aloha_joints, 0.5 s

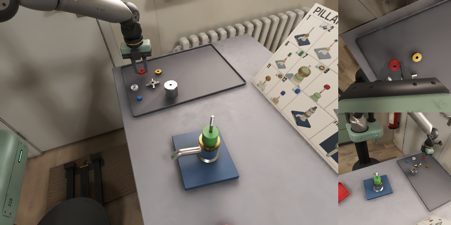R joints -35 56 0 67 0 57 141, 576 382 43, 0 0 -100, 96 -26 0, 30. Torso joints 482. Base. Camera 527 -292 530, 13 63 -76, 95 -31 -9
[-0.615, 0.979, 0.008, 1.174, -0.008, 0.987, 2.462, 0.27, 0.482, 0.000, 0.000, 0.000]

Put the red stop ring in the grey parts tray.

[-0.617, 1.007, 0.005, 1.175, -0.005, 0.958, 2.460, 0.00, 0.482, 0.000, 0.000, 0.000]
